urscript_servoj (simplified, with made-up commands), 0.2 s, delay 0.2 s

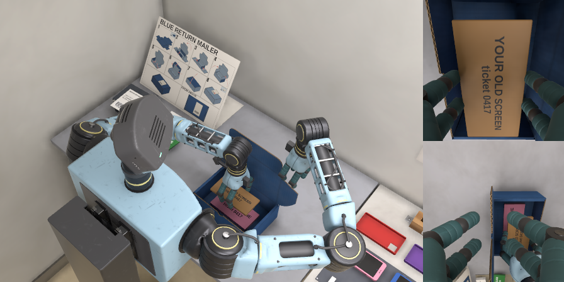R joints 79 50 -67 106 90 -101 -124, 463 -186 272, 1 10 -99, -100 2 0, 30, tips 19 -23 131, 19 23 131, -19 23 131, -19 -23 131. L joints 60 12 -79 98 61 -97 -100, 387 -32 111, 1 0 -100, 100 -1 1, 68, tips 19 41 131, 19 -44 131, -19 -43 131, -19 42 131. Torso joints 801. Base. Camera -309 -546 1410, 48 43 -77, 66 -75 0
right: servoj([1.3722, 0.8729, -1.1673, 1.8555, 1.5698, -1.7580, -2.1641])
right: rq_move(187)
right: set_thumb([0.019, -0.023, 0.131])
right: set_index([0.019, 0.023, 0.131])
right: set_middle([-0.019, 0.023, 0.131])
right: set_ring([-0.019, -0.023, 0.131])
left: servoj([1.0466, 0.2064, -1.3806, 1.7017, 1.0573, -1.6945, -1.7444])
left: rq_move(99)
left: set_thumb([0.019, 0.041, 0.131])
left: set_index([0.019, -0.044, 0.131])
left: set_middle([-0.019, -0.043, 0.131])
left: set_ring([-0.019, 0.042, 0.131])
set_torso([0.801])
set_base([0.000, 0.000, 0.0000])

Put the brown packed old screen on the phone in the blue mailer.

right: rq_move(188)
right: set_thumb([0.019, -0.022, 0.130])
left: servoj([0.9616, 0.1896, -1.4623, 1.5653, 0.9754, -1.5504, -1.8155])
left: rq_move(133)
left: set_thumb([0.019, 0.033, 0.130])
left: set_index([0.019, -0.030, 0.130])
left: set_middle([-0.019, -0.030, 0.130])
left: set_ring([-0.019, 0.029, 0.130])
set_base([0.000, 0.000, 0.0002])
